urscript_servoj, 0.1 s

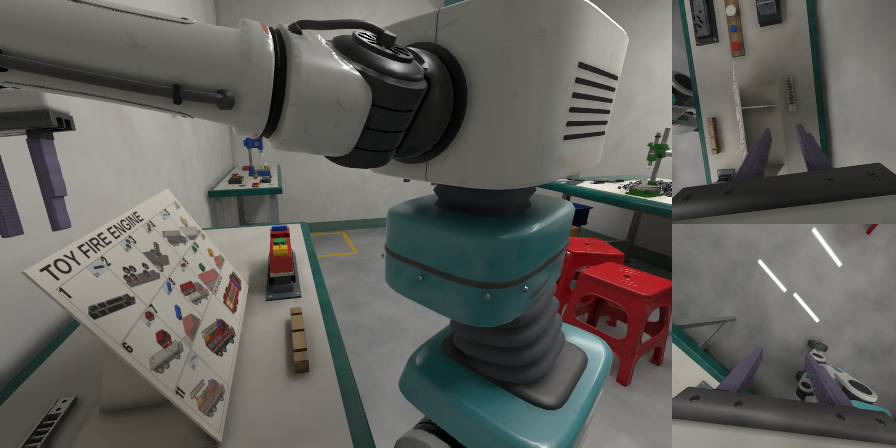R joints 93 72 -77 117 -82 104 128, 379 -330 238, 0 1 -100, -99 -16 0, 77. L joints 120 73 -108 83 -81 112 -18, 399 504 274, -16 0 -99, 47 88 -7, 46. Torso joints 388. Base. Camera -163 450 395, 73 -61 -30, -64 -77 -1
servoj([1.6189, 1.2498, -1.3377, 2.0465, -1.4226, 1.8073, 2.2308]) # right
rq_move(102) # right
servoj([2.0994, 1.2668, -1.8808, 1.4418, -1.4169, 1.9472, -0.3214]) # left
rq_move(163) # left
set_torso([0.388])
set_base([0.000, 0.000, 0.0000])

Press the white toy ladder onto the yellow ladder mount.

servoj([1.9831, 1.3023, -1.9109, 1.4473, -1.4665, 1.8176, -0.3523]) # left
set_base([0.000, 0.000, 0.0001])
